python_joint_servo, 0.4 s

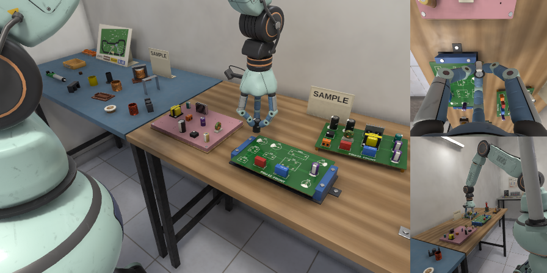R joints 1 36 103 1 33 17, 486 -5 83, 1 1 -100, 95 -32 1, 15, tips 0 -14 146, 14 8 146, -14 8 146. Torso joints 275. Base. Camera -7 -439 467, 49 67 -55, 78 -62 -6
arm.servo_j([0.015, 0.632, 1.794, 0.021, 0.567, 0.291])
arm.gripper.move(0.015)
arm.move_thumb(0.000, -0.014, 0.146)
arm.move_index(0.014, 0.008, 0.146)
arm.move_middle(-0.014, 0.008, 0.146)
torso.move(0.275)
base.move(0.000, 0.000, 0.000)

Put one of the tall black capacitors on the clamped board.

arm.servo_j([0.073, 0.638, 1.803, 0.030, 0.554, 0.225])
arm.gripper.move(0.023)
arm.move_thumb(0.000, 0.012, 0.129)
arm.move_index(-0.020, -0.011, 0.117)
arm.move_middle(0.020, -0.011, 0.117)
